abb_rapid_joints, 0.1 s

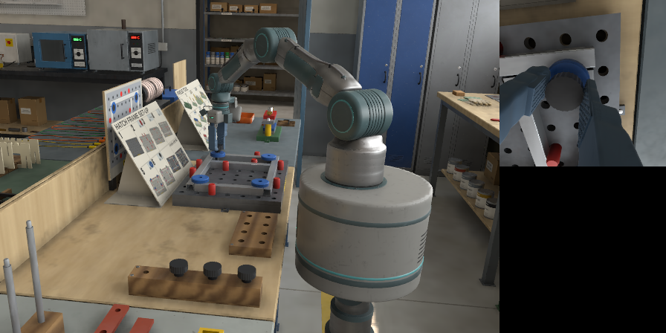R joints 32 63 58 0 59 152, 646 -385 98, 0 0 -100, -8 -100 0, 38. Torso joints 254. Base. Camera -217 1200 598, 40 -86 -31, -90 -43 2
MoveAbsJ [32.1,63.2,57.7,0.2,58.8,152.4], vmax, fine, tool0;
g_MoveTo 38.2;
Set_torso [253.8];
Set_base [0.0,0.0,0.0];

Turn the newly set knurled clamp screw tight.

MoveAbsJ [32.3,63.3,57.4,0.1,59.1,152.2], vmax, fine, tool0;
g_MoveTo 53.2;
